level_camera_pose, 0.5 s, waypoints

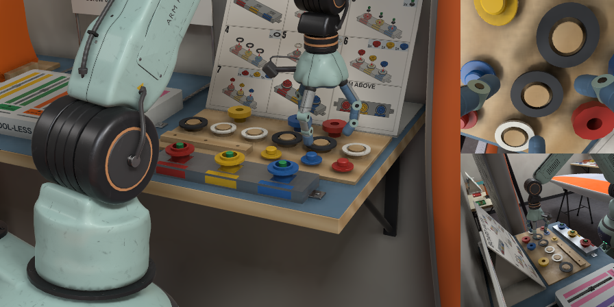R 142 533 1296, 0 100 0, 55 0 84, 78, tips 0 -47 147, 40 24 147, -41 23 147. Camera 1431, -2 41 91, 100 4 0
R536633574500600500555500584078t500500500i500500500m500500500

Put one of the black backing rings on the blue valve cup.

R536639574500600500555500584059t500511500i492495500m508496500
